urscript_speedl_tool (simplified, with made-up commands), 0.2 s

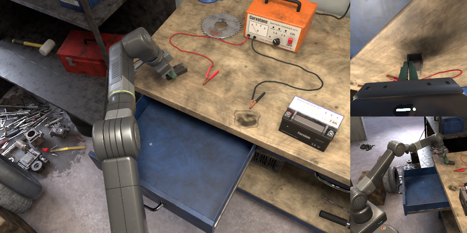R -95 847 771, 37 91 20, -46 0 89, 3. Camera 1026, -8 82 56, 100 10 0

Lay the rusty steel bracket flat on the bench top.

speedl(in_tool([0.003, -0.002, 0.016, 0.00, 0.00, 0.00]), a=5)
rq_move(255)
